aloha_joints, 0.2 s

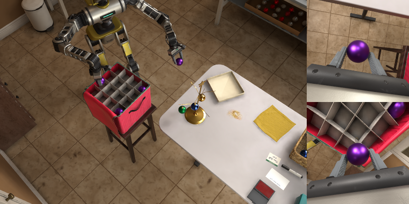R joints 112 39 -102 68 -75 98 -42, 537 -273 1050, 0 0 -100, 94 -33 0, 59. L joints 36 39 -23 94 -144 93 32, 541 337 852, 39 9 -92, 23 -97 0, 58. Torso joints 370. Base. Camera 1624 -451 2569, -44 22 -87, 50 87 -3
[0.631, 0.684, -0.400, 1.637, -2.513, 1.625, 0.556, 0.53, 1.960, 0.677, -1.786, 1.193, -1.304, 1.710, -0.731, 0.53, 0.370, 0.000, 0.000, 0.000]

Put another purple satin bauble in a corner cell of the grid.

[0.626, 0.687, -0.397, 1.643, -2.511, 1.623, 0.557, 0.51, 1.960, 0.672, -1.786, 1.191, -1.304, 1.710, -0.729, 0.50, 0.370, 0.002, 0.000, -0.063]
